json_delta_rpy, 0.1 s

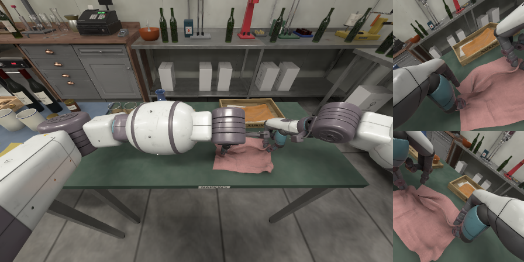R 607 -296 867, 0 5 -100, 96 28 1, 0, tips 22 35 152, 27 54 152, 9 56 78. L 597 -106 879, 2 -5 -100, -100 -2 -2, 25, tips 21 -27 153, 22 -89 156, 9 -55 90. Base. Head 0 46. Camera 233 0 1334, 70 0 -72, 0 -100 0

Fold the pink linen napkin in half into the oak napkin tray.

{"left": {"position": {"x": -0.2, "y": 0.2, "z": -1.0}, "grip": 0.22, "thumb": {"thumb_x": -0.1, "thumb_y": -1.1, "thumb_z": -0.1}}}
